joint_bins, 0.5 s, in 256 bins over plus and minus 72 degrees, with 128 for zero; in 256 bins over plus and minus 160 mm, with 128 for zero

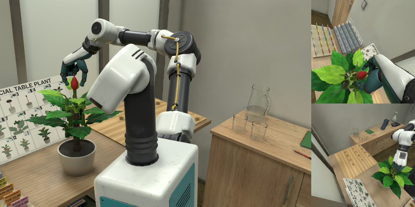R joints -8 130 77 -26 55 139, 513 -409 378, 0 0 -100, 92 38 0, 25, tips 14 19 124, 15 74 125, 6 44 70, -10 41 61, -22 40 57. Torso joints 273. Base. Camera -237 531 823, 37 -84 -40, -90 -43 6

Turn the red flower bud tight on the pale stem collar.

128 140 111 141 145 125 63 128 128 129 128 128 128 128 128 129 128 128 131 128 128 129 128 128 128 128
